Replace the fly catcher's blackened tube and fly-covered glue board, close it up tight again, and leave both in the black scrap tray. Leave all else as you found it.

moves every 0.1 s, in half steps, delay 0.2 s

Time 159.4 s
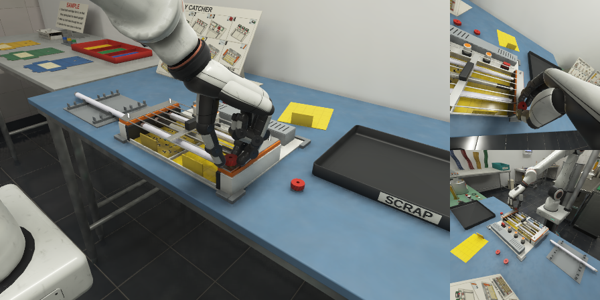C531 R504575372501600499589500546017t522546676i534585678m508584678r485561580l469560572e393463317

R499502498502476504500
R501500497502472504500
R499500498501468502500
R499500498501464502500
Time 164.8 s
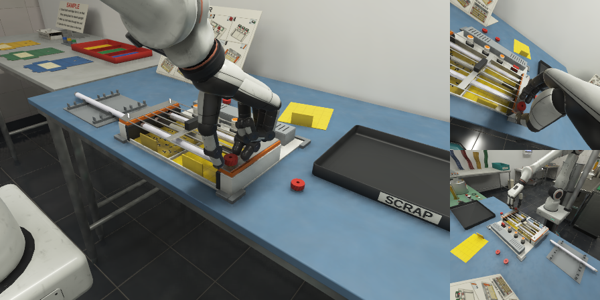C531 R504574372499600500578501563036t521538676i533595678m509595678r486557594l469555584e395463320

R500498500499526498500
R500500500497526499500
R500500500497526499500
R500500500499526498500
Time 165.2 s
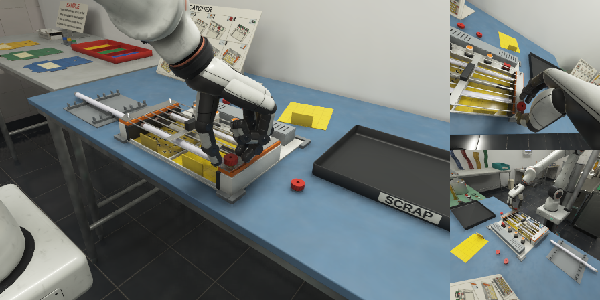C531 R504574372500600500590500545036t521538676i533595678m509595678r486557594l469555584e392463317

R498498501499528498500
R498500501498530501500
R500500500498534501500
R502500499497542499500
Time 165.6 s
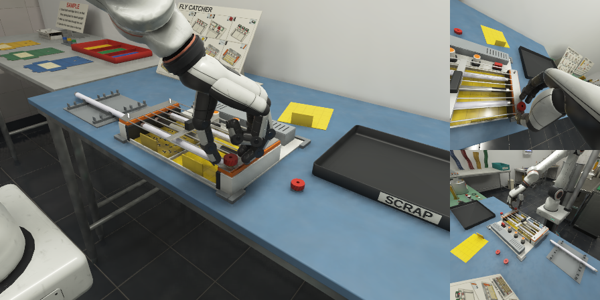C531 R504574372500600500597500525036t521538676i533595678m509595678r486557594l469555584e392464315

R502498499499552498500
R503498501499560498500
R501500502498574501500
R501500502498590501500
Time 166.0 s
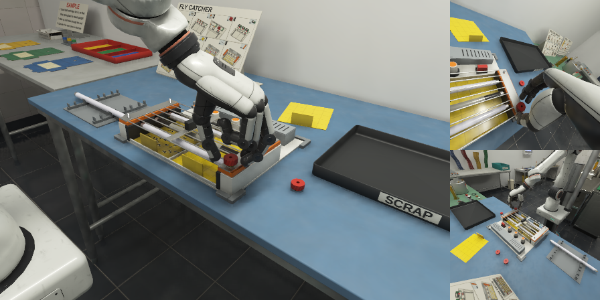C531 R504573372500600501600500490036t521538676i533595678m509595678r486557594l469555584e396463315

R501502502498598501500
R500502500496598502500
R498504501497600504500
R498504501497602504500
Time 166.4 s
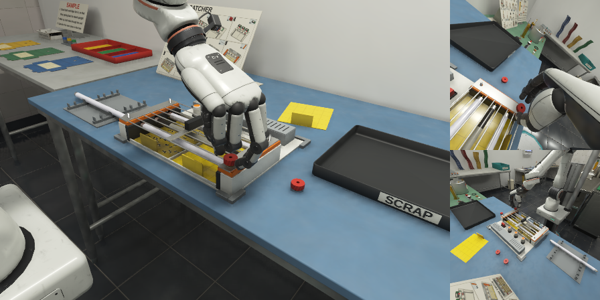C531 R505573372501600501571500430036t521538676i533595678m509595678r486557594l469555584e409462325

R498504501497600504500
R498504501500600504500
R498504501502600504500
R499506498502598504500
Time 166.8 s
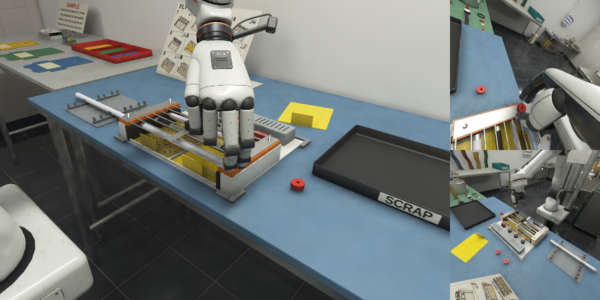C531 R505573373501600500503500400036t521538676i533595678m509595678r486557594l469555584e427465341

R499508498502596504500
R497508499502592504500
R498504501502570504500
R498502501501544502500
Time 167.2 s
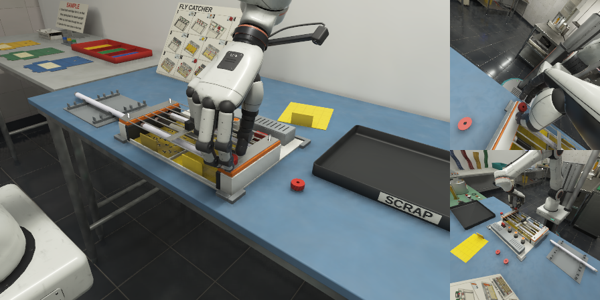C531 R505574372501600499435500424036t521538676i533595678m509595678r486557594l469555584e441472347

R497502499503524501500
R497500499
hold
hold
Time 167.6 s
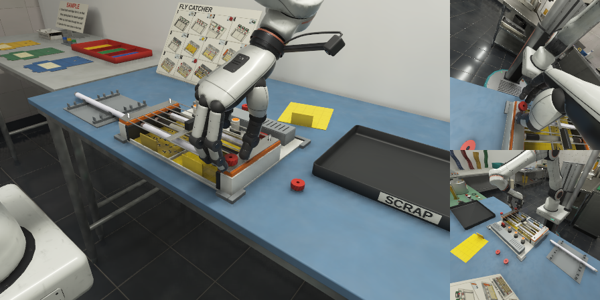C531 R505575372500600499415500447036t521538676i533595678m509595678r486557594l469555584e447474347

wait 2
Rt500503501i500495500m500495500
Rt500509501i500494500m500489500
Rt500510500i500494500m500494500
Rt500506500i500494500m500494500
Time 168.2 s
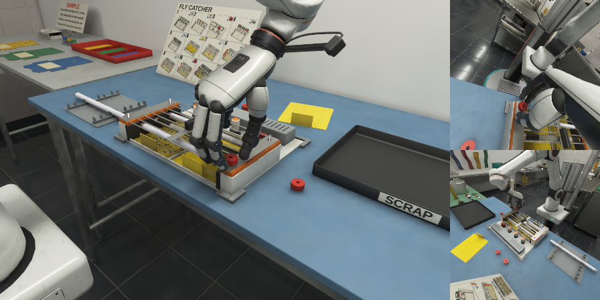C531 R505575373500600500415500447031t521540677i533592678m509592678r486557594l469555584e447474346

Rt500502499i500499500m499497499
Rt501508497i500497498m499494497r500500497l501501498
Rt501514495i499495497m499492496r500500496l501501496
Rt501515496i499494498r500500496
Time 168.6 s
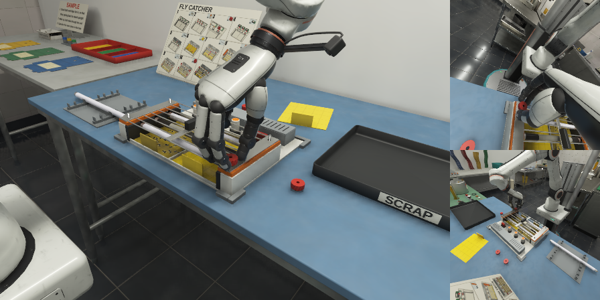C531 R505575372500600500415500447021t521545677i533587678m509587679r486557594l469555584e447474346

R499498498500494500500t501512496i499496499r500500496l501501496
R499498498500478500500t501509498i500497500m500494498r500500496l501501496
R497498499500456500500r500501496
R497498499500430500500r500501496l500501497
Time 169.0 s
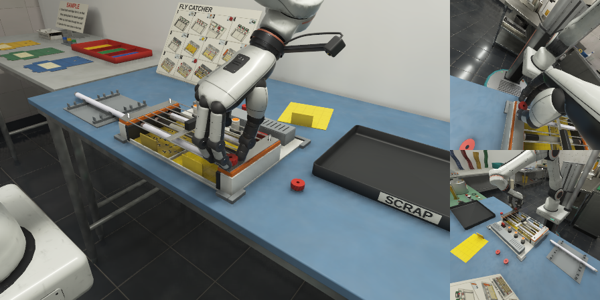C531 R505575373500600500417500444019t522546676i533587677m509587678r486557588l470557579e447474346

R497498499500412500500t500512497i499496499r500501496l500501497
R499498498500404500500t499513496i499495498m500493497r500501496l500501497
R498498496500404500500t499514496l500501497
R498496496499404498500r499502498
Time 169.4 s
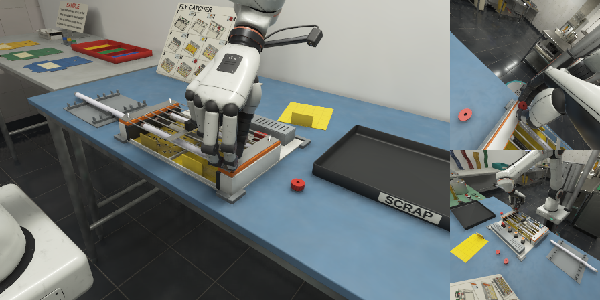C531 R505575373499600501460500408019t522546676i534586678m509586678r486558583l470558575e440471347

R498496496499404498500r499502498l500501499
R498498496499404498500
R498496496499404498500
R500496496502404499500
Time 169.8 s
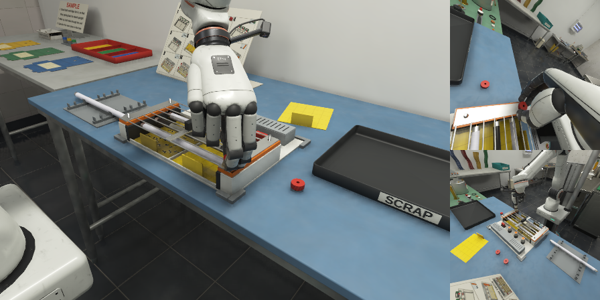C531 R504575373499600500532500405019t522546677i533586677m509586678r486560580l469559573e426465340

R500498496502406499500
R499498494502408499500
R499498494502414499500
R499498494504424498500
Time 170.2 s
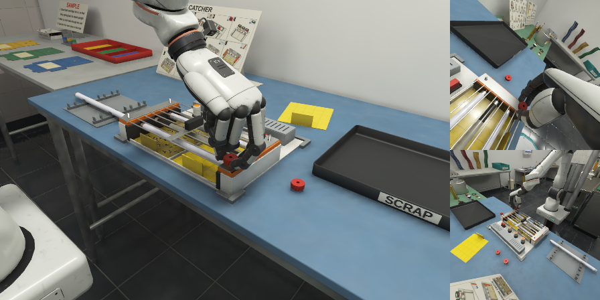C531 R504575373498600499587501451019t522546677i533586677m509586678r486560580l469559572e409462325

R500498496504436498500
R500500496504450498500
R500500496502460499500
R500500496502468499500
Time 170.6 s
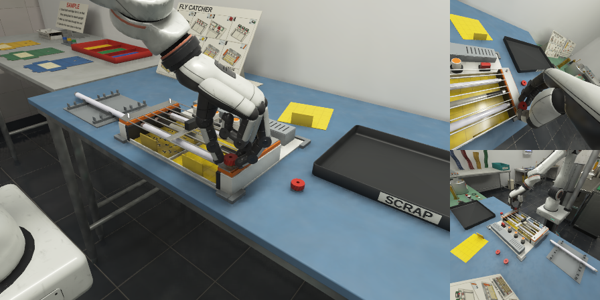C531 R504575373499600499600501505019t522546676i534586677m509586678r486560580l469559572e397463316

R503500496503472501500
R503500496503476501500
R501500497503478501500
R501500497503478501500t498514496r500501499
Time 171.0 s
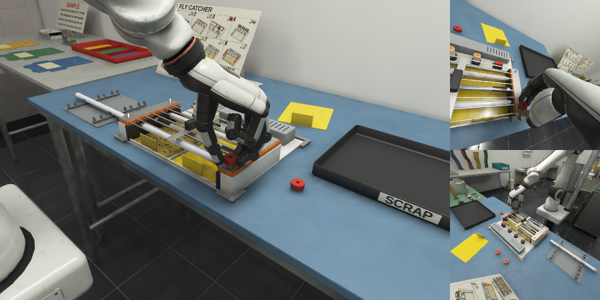C531 R504575372500600499596501530019t522546676i534586677m509586678r486560580l469559572e393463316

R501500497503478501500
R501500497503480501500
R501500497501480502500
R502500499501478502500
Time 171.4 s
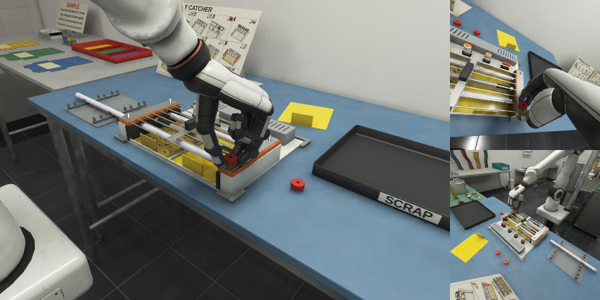C531 R504575372500600499589500546019t522546676i534587677m509586678r486561580l469559572e392463317

R502500499503476501500
R501500497503474501500
R502500499501472502500
R502500499501468502500t497513496
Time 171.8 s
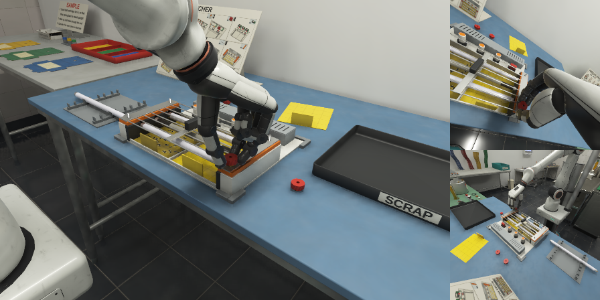C531 R504575372501600499579500561019t522547676i534587677m509586678r486561580l469559572e394463319

R502498499504462503500
R502498499504456503500
R504500498501452502500
R504500500501444502500
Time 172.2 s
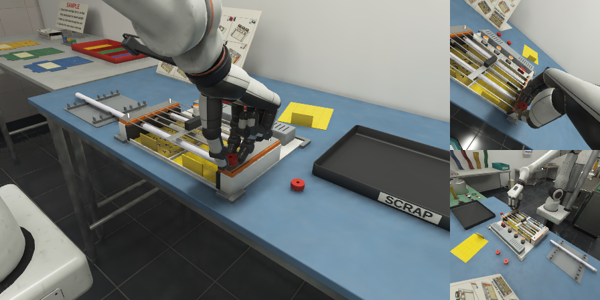C531 R504575372501600499559500581019t521547676i534587677m509587678r486561580l469559572e398462321

R504498500502436504500
R504498500502428504500
R504498500502420504500
R503498501502416504500
